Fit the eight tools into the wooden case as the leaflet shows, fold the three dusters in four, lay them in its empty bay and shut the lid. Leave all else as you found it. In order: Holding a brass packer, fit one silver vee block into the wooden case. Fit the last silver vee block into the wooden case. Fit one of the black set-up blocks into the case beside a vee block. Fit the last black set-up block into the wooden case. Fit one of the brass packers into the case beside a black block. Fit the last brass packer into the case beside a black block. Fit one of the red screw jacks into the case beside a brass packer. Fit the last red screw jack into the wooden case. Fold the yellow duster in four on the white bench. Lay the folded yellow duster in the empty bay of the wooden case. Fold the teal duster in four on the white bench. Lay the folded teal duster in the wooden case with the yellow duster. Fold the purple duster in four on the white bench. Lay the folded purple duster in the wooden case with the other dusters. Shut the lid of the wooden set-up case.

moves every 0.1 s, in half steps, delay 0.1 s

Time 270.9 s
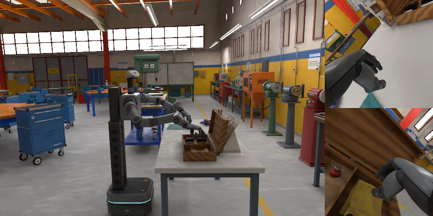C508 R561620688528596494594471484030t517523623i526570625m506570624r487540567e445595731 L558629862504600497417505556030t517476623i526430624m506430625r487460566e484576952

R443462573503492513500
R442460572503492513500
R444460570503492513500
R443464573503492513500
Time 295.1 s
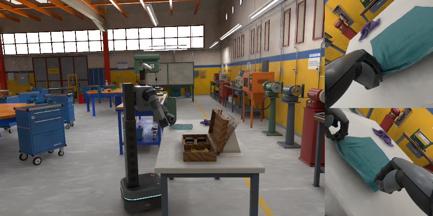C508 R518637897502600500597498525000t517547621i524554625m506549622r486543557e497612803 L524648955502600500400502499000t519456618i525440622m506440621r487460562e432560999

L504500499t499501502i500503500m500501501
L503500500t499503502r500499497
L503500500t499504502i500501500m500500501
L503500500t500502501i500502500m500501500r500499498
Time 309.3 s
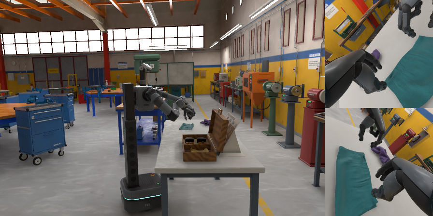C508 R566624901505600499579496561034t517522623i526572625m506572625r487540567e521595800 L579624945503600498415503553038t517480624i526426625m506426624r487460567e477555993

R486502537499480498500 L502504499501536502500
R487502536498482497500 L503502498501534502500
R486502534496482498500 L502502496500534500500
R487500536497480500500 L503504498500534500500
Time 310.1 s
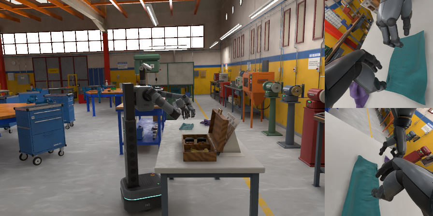C508 R560625916508600497558498581034t517522623i526572625m506572625r487540567e526593809 L580626944501600498453503588038t517480624i526426625m506426624r487460567e485559986

R486502537496482498500 L503504498500534500500e532502472
R486500537497482500500 L502504499500534500500
R486502534497480500500 L503502498501534502500
R489502534499480498500e514486524 L502506496501532502500
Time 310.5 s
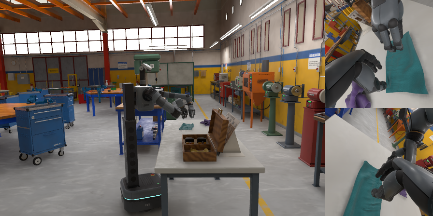C508 R557625924509599496546499589034t517522623i526572625m506572625r487540567e529591816 L581627944501600498478502597038t517480624i526426625m506426624r487460567e492560981

R492506535499482498500 L502506496500526500500
R494512538499484498500 L502512499500520500500
R500516541500486497500 L501518502501514502500
R506522543502488499500 L501524502
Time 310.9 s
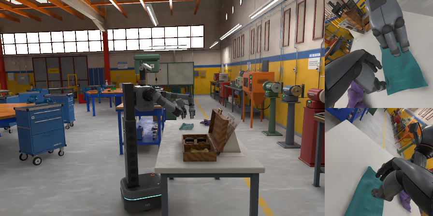C508 R556628933512599496533500594034t517522623i526572625m506572625r487540567e531589823 L581629943500600498497502600038t517480624i526426625m506426624r487460567e499562972

R509526544502488499500 L500526500502502499500
R509528544503490500500 L500528500
R509528544503490500500 L499528498
R510528541502490499500 L500528500
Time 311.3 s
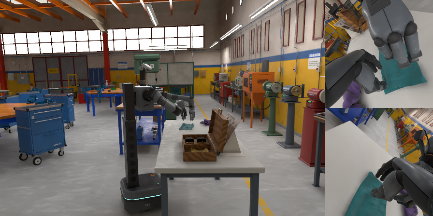C508 R558634943512599498525499597034t517522623i526572625m506572625r487540567e531588832 L581635943500600498498502600038t517480624i526426625m506426624r487460567e499565970

R510526538502490499500 L500528500
R508526532502492499500 L500524500
R505526522500494500500 L500522500
R502524512 L499520498
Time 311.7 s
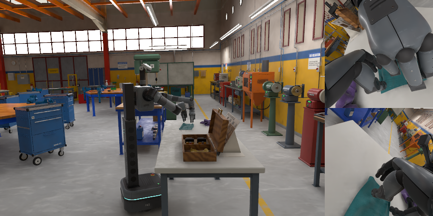C508 R560640950512599499519499598034t517522623i526572625m506572625r487540567e530588839 L581641943500600498497502600038t517480624i526426625m506426624r487460567e500567967

R501522504 L499518498
R500522500 L500518500
R500522500 L500518500
R500518500 L500516500
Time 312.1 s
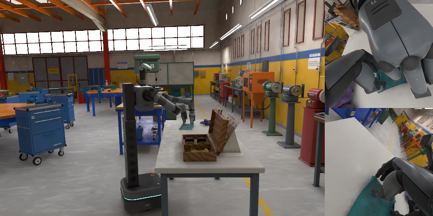C508 R560644951512599499518499598034t517522623i526572625m506572625r487540567e529588841 L581644943500600498498502600038t517480624i526426625m506426624r487460567e501569965

R500516500 L500512500
R500512500 L500508500
R500508500 L500506500
hold
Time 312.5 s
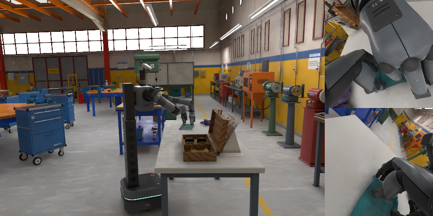C508 R560647951512599499519499598034t517522623i526572625m506572625r487540567e528590841 L581647943500600498498502600038t517480624i526426625m506426624r487460567e502570963

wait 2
Lm500500501
hold
R500502500
R500504500 L500504500
hold
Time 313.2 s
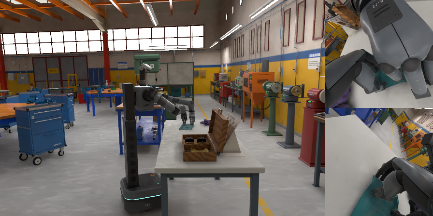C508 R560648951512599499519499598034t517522623i526572625m506572625r487540567e528590841 L581647943500600498498502600038t517481623i526426625m506426625r487460567e502570963

hold
hold
R500502500
R500504500
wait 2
Lt500499500i500501500m500501500
Lt501489498i500505499m500506498r500500498
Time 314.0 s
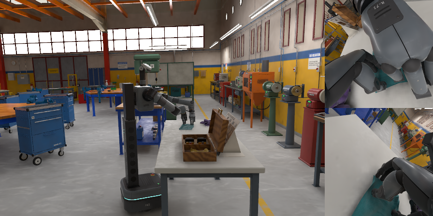C508 R560648951512599499519499598034t516522623i526572625m506572625r487540567e528590841 L581647943500600498498502600038t517481623i526426625m506426625r487460567e502570963

Lt502479495i499510498m500510497r500500497
Lt502476494i499512498m500511497r500500497
Rt501501500i500499500m500499500 Lt501486496r500500497
Rt501506499i500497499m500497499 Lt500495500m500504500r500500497
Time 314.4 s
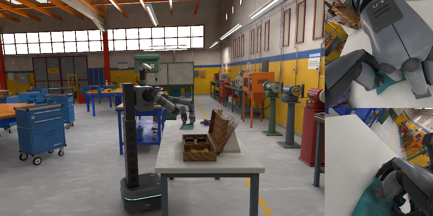C508 R560648951512599499519499598034t516522623i526572625m506572625r487540567e528590841 L581648943500600498498502600007t518460619i525437623m506436622r487460564e502570963

Rt502516497i499492499m500492498r500500497 Lt499504502i500501500m500501501r500500497
Rt502525493i499489497m500489496 Lt499506503i500499501r500500497
Rt502522494i499489498m500490497r500500497 Lt499506502m500500501
Rt501513496i499492498m500493498r500500497 Lt500505502i500498501m500499501r500500499
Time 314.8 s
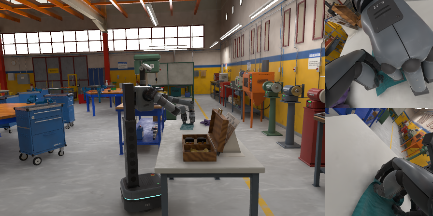C508 R560648951512599499519499598006t518540619i525563623m506563622r487540564e528590841 L581648943500600498498502600007t518462621i525439623m506438622r487460560e502570963

Rt500501500i500497500m500497500r500500497 Lt500507502i500496501m500496502r500500503
Rt500496502i500499500m500499501r500500497 Lt500509502i501494501m500494502r500500506
Rt499494503i500500501m500501502r500500497 Lt499508501m500494501
Rt499493503i500501501 Li500495501m500495501r500500504
